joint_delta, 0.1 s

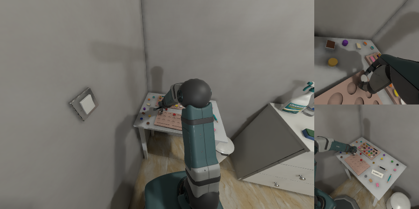R joints -2 30 111 2 0, 629 33 28, 0 0 -100, 100 3 0, 11, tips 15 29 124, 15 65 125, 7 45 63. Torso joints 530. Base. Camera 22 160 687, 72 -11 -68, -15 -99 0

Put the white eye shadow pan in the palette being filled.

R500501499500500497t500501500i500500500m500500501 B500500500
